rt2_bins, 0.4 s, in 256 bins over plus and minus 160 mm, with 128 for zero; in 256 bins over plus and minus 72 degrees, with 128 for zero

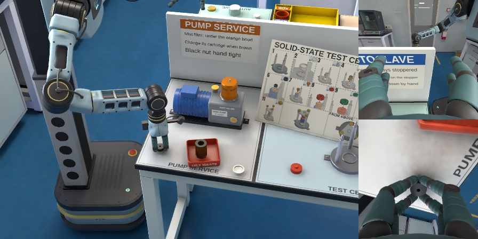R 347 -404 817, 0 0 -100, 16 -99 0, 1, tips 19 -7 130, 19 9 130, -19 9 130, -19 -9 130. L 440 109 1094, -22 -97 -11, -98 22 -1, 112, tips 19 66 131, 19 -66 131, -19 -66 131, -19 66 131. Base. Camera 503 -1634 2050, -5 74 -67, 100 3 -5

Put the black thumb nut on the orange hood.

0 128 128 142 128 128 128 255 127 131 127 128 124 125 128 124 126 128 132 125 128 128 128 128 128 128 0 128 128 128 128 128 128 128 128 128 128 128 128 128 128 128
